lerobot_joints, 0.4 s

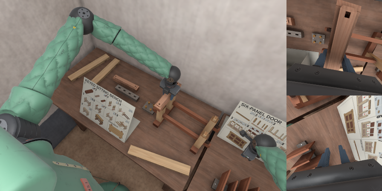R joints 96 53 -122 94 -94 56 132, 823 -410 202, 14 0 -99, 99 0 14, 29. L joints 102 31 -124 100 96 -61 71, 772 110 257, 0 0 -100, 12 -99 0, 44. Torso joints 873. Base. Camera 234 -222 1193, 38 40 -83, 71 -70 -1
{"right_j1.pos": 96.2, "right_j2.pos": 53.4, "right_j3.pos": -122.3, "right_j4.pos": 93.7, "right_j5.pos": -94.2, "right_j6.pos": 55.9, "right_j7.pos": 131.9, "right_grip.pos": 26, "left_j1.pos": 102.0, "left_j2.pos": 30.9, "left_j3.pos": -123.5, "left_j4.pos": 100.2, "left_j5.pos": 96.0, "left_j6.pos": -61.4, "left_j7.pos": 71.4, "left_grip.pos": 40, "t1.pos": 872.9, "forward.pos": 0.0, "left.pos": 0.0, "turn_left.pos": 0.0}

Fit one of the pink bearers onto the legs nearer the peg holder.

{"right_j1.pos": 96.1, "right_j2.pos": 53.4, "right_j3.pos": -122.3, "right_j4.pos": 93.7, "right_j5.pos": -94.2, "right_j6.pos": 55.9, "right_j7.pos": 131.9, "right_grip.pos": 26, "left_j1.pos": 101.8, "left_j2.pos": 30.8, "left_j3.pos": -123.5, "left_j4.pos": 100.2, "left_j5.pos": 95.9, "left_j6.pos": -61.4, "left_j7.pos": 71.9, "left_grip.pos": 31, "t1.pos": 872.9, "forward.pos": 0.0, "left.pos": 0.0, "turn_left.pos": 0.0}
